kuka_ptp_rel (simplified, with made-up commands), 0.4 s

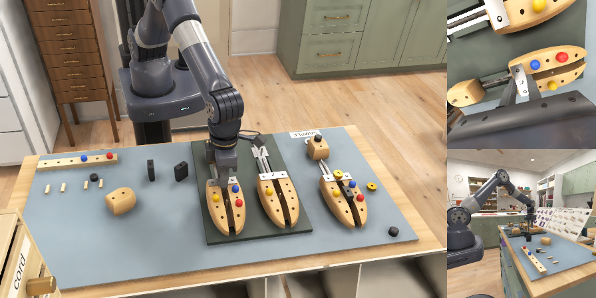R joints -8 52 62 -1 66 -72, 618 79 72, 0 -1 -100, 99 -16 0, 24. Torso joints 541. Base. Camera 1285 -153 766, -72 25 -64, 32 95 1

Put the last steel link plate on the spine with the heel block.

PTP_REL {A1 0.00, A2 -0.01, A3 -0.02, A4 -0.01, A5 0.09, A6 0.01}
GRIP(38.6)
